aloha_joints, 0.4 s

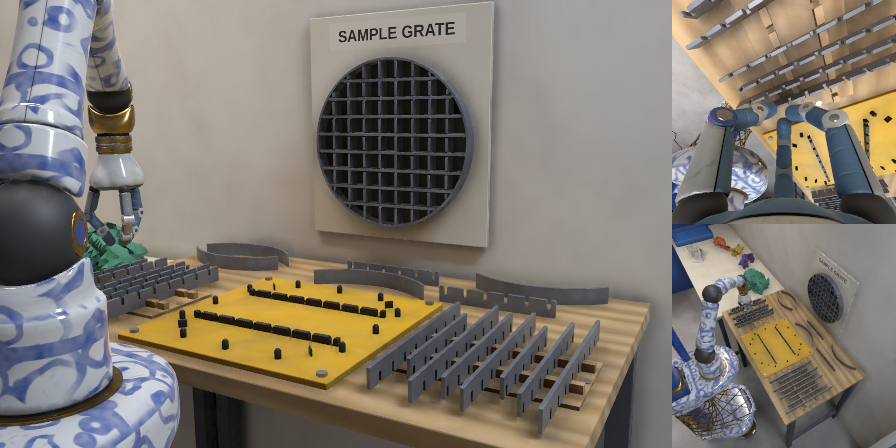R joints -34 27 7 94 -4 60 96, 430 304 126, -1 -1 -100, 59 -81 0, 10, tips 0 -18 145, 9 5 143, -9 5 143. Torso joints 518. Base. Camera -335 -613 354, 84 52 -18, 53 -85 -2
[-0.600, 0.471, 0.119, 1.639, -0.066, 1.048, 1.677, 0.07, 0.000, -0.018, 0.145, 0.009, 0.005, 0.143, -0.009, 0.005, 0.143, 0.518, 0.000, 0.000, 0.000]

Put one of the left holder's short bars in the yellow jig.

[-0.778, 0.792, 0.017, 1.159, -0.020, 1.190, 2.199, 0.16, 0.000, -0.020, 0.147, 0.017, 0.010, 0.146, -0.017, 0.010, 0.146, 0.518, 0.000, 0.000, -0.001]
